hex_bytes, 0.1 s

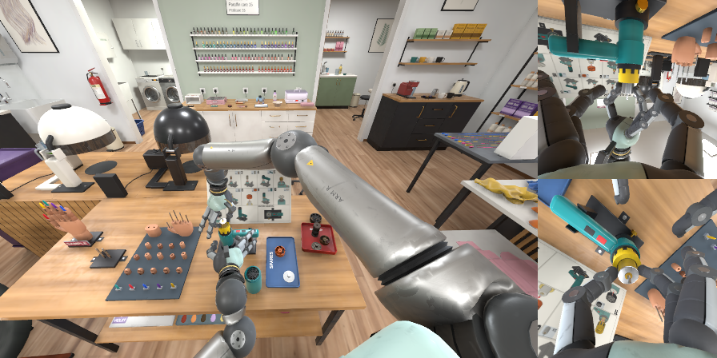R -181 563 476, -2 99 -10, -69 -9 -72, 25, tips 0 -22 144, 23 78 145, 0 21 146, -23 86 142. L -154 576 393, -27 34 90, -96 -1 -28, 61, tips 0 40 145, 23 -101 131, 0 -39 147, -23 -101 131. Base. Head -24 36. Camera 732, 0 59 80, 100 0 0

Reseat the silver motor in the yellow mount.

8008017FC800800800BFB8007C980080081D7F180083480C80080080080080080080080080082F800800800800800800800800800800800800800800800800800
